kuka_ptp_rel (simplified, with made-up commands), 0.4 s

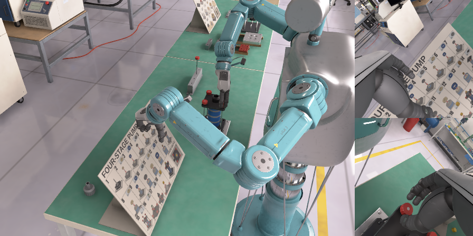R joints 114 30 -119 120 111 -31 -26, 340 -18 998, 0 0 -100, -16 99 0, 30, tips 15 25 124, 24 69 125, 7 69 125. L joints 64 70 -37 96 88 -76 2, 506 386 1107, -5 -13 -99, -94 34 0, 44, tips 15 -6 124, 15 -87 125, 6 -44 74. Torso joints 337. Base. Camera 191 1106 1783, 24 -75 -62, -95 -30 0

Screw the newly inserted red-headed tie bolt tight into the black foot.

R: PTP_REL {A1 -15.73, A2 -5.66, A3 18.41, A4 -16.68, A5 11.90, A6 -32.92, A7 -41.42}
R: GRIP(30.2)
L: PTP_REL {A1 -0.06, A2 0.10, A3 0.05, A4 0.00, A5 0.11, A6 0.05, A7 -0.08}
L: GRIP(44.0)
